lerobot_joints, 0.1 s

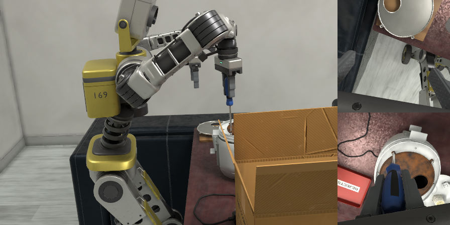R joints 131 25 -112 111 -56 78 57, 358 -67 323, 1 -3 -100, -29 96 -3, 24. L joints 132 98 -120 128 93 -103 31, 287 391 241, 0 0 -100, 0 -100 0, 110. Torso joints 397. Base. Camera 97 -1621 817, 3 94 -33, 100 -6 -7
{"right_j1.pos": 131.4, "right_j2.pos": 24.7, "right_j3.pos": -112.0, "right_j4.pos": 110.7, "right_j5.pos": -56.4, "right_j6.pos": 77.6, "right_j7.pos": 57.5, "right_grip.pos": 22, "left_j1.pos": 132.3, "left_j2.pos": 98.4, "left_j3.pos": -120.2, "left_j4.pos": 127.8, "left_j5.pos": 92.7, "left_j6.pos": -102.7, "left_j7.pos": 31.3, "left_grip.pos": 100, "t1.pos": 396.6, "forward.pos": 0.0, "left.pos": 0.0, "turn_left.pos": 0.0}

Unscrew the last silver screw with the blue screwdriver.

{"right_j1.pos": 127.1, "right_j2.pos": 26.8, "right_j3.pos": -107.8, "right_j4.pos": 112.0, "right_j5.pos": -60.5, "right_j6.pos": 79.8, "right_j7.pos": 31.7, "right_grip.pos": 0, "left_j1.pos": 132.3, "left_j2.pos": 98.3, "left_j3.pos": -120.3, "left_j4.pos": 127.7, "left_j5.pos": 92.7, "left_j6.pos": -102.7, "left_j7.pos": 31.3, "left_grip.pos": 100, "t1.pos": 396.6, "forward.pos": 0.0, "left.pos": 0.0, "turn_left.pos": 0.0}
